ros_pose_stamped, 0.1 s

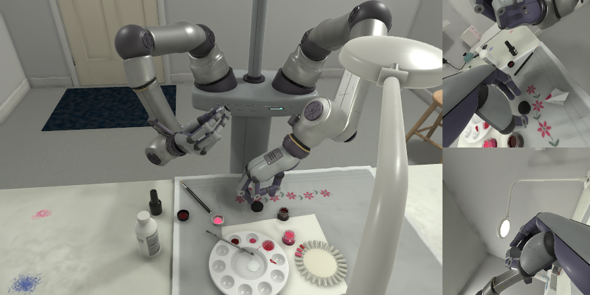R 515 -116 972, -21 74 64, 98 17 13, 22, tips 18 30 137, 24 68 138, 5 69 138, -11 27 70. L 594 -6 792, 0 0 -100, -30 96 1, 44, tips 16 -21 136, 25 -82 138, 5 -82 138, -11 -30 88. Camera 1174 -88 1372, -80 -3 -60, -4 100 1
right_pose: {position: {x: 0.5149, y: -0.1155, z: 0.9719}, orientation: {x: -0.224, y: -0.359, z: -0.603, w: 0.676}}
right_gripper: {position: 0.0217}
right_thumb: {thumb_x: 0.0181, thumb_y: 0.0303, thumb_z: 0.1369}
right_index: {index_x: 0.0239, index_y: 0.0681, index_z: 0.1384}
right_middle: {middle_x: 0.0055, middle_y: 0.0690, middle_z: 0.1384}
right_ring: {ring_x: -0.0110, ring_y: 0.0274, ring_z: 0.0704}
left_pose: {position: {x: 0.5940, y: -0.0064, z: 0.7918}, orientation: {x: 0.149, y: -0.989, z: -0.003, w: 0.002}}
left_gripper: {position: 0.0439}
left_thumb: {thumb_x: 0.0163, thumb_y: -0.0213, thumb_z: 0.1363}
left_index: {index_x: 0.0252, index_y: -0.0816, index_z: 0.1376}
left_middle: {middle_x: 0.0055, middle_y: -0.0818, middle_z: 0.1376}
left_ring: {ring_x: -0.0109, ring_y: -0.0304, ring_z: 0.0884}

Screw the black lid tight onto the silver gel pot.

right_pose: {position: {x: 0.5148, y: -0.1153, z: 0.9717}, orientation: {x: -0.224, y: -0.359, z: -0.603, w: 0.676}}
right_gripper: {position: 0.0065}
right_thumb: {thumb_x: 0.0194, thumb_y: 0.0626, thumb_z: 0.1254}
right_index: {index_x: 0.0220, index_y: 0.0507, index_z: 0.1322}
right_middle: {middle_x: 0.0055, middle_y: 0.0516, middle_z: 0.1303}
right_ring: {ring_x: -0.0109, ring_y: 0.0274, ring_z: 0.0706}
left_pose: {position: {x: 0.5940, y: -0.0064, z: 0.7919}, orientation: {x: 0.149, y: -0.989, z: -0.003, w: 0.002}}
left_gripper: {position: 0.0441}
left_thumb: {thumb_x: 0.0165, thumb_y: -0.0210, thumb_z: 0.1364}
left_index: {index_x: 0.0253, index_y: -0.0812, index_z: 0.1377}
left_middle: {middle_x: 0.0055, middle_y: -0.0820, middle_z: 0.1376}
left_ring: {ring_x: -0.0109, ring_y: -0.0302, ring_z: 0.0884}
